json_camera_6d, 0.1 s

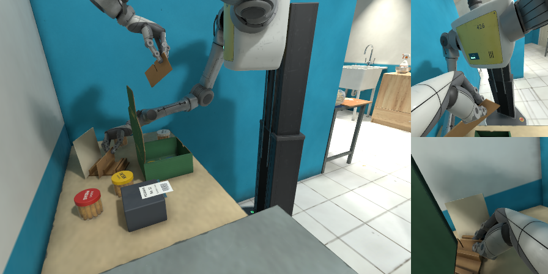R -412 60 945, 1 84 -54, -99 -6 -10, 0, tips 17 41 134, 25 56 136, 6 55 134, -12 52 132. L -145 -267 739, 32 92 22, -68 39 -63, 0, tips 17 -39 134, 25 -53 135, 6 -55 134, -12 -54 131. Base. Camera 467, -2 -92 -38
{"right": {"position": [-0.412, 0.060, 0.945], "rotation": [0.116, -0.538, -0.835, -0.993, -0.056, -0.103], "gripper": 0.000, "thumb": [0.017, 0.041, 0.134], "index": [0.025, 0.056, 0.136], "middle": [0.006, 0.055, 0.134], "ring": [-0.012, 0.052, 0.132]}, "left": {"position": [-0.145, -0.267, 0.739], "rotation": [0.661, -0.053, -0.748, -0.678, 0.386, -0.626], "gripper": 0.000, "thumb": [0.017, -0.039, 0.134], "index": [0.025, -0.053, 0.135], "middle": [0.006, -0.055, 0.134], "ring": [-0.012, -0.054, 0.131]}, "base": [0.000, 0.000, 0.000]}

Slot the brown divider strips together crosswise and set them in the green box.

{"right": {"position": [-0.412, 0.060, 0.944], "rotation": [0.116, -0.537, -0.835, -0.993, -0.055, -0.103], "gripper": 0.000, "thumb": [0.018, 0.055, 0.130], "index": [0.023, 0.046, 0.132], "middle": [0.006, 0.054, 0.133], "ring": [-0.012, 0.049, 0.130]}, "left": {"position": [-0.119, -0.229, 0.755], "rotation": [0.697, -0.176, -0.695, -0.590, 0.410, -0.695], "gripper": 0.000, "thumb": [0.017, -0.055, 0.129], "index": [0.024, -0.048, 0.133], "middle": [0.006, -0.054, 0.134], "ring": [-0.012, -0.051, 0.130]}, "base": [0.000, 0.000, 0.000]}
